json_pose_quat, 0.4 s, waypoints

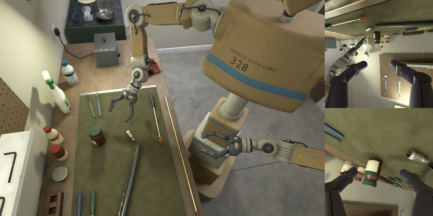R 397 -481 91, 72 -9 -68, -6 98 -20, 85, tips 0 -51 146, 0 51 147. L 337 -33 187, 41 -88 -26, 91 42 0, 46, tips 0 31 146, 0 -31 147. Camera 744 -20 918, -51 -29 -81, -55 83 5
{"right": {"position": [0.397, -0.481, 0.091], "rotation": [0.389, -0.066, 0.915, -0.080], "gripper": 0.085, "thumb": [0.000, -0.051, 0.146], "index": [0.000, 0.051, 0.147]}, "left": {"position": [0.337, -0.033, 0.187], "rotation": [0.514, 0.427, 0.669, -0.326], "gripper": 0.046, "thumb": [0.000, 0.031, 0.146], "index": [0.000, -0.031, 0.147]}}

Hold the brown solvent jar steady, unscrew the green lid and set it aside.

{"right": {"position": [0.455, -0.502, 0.098], "rotation": [0.538, 0.007, 0.843, -0.009], "gripper": 0.086, "index": [0.000, 0.050, 0.147]}, "left": {"rotation": [0.515, 0.427, 0.667, -0.328], "index": [0.000, -0.032, 0.147]}}
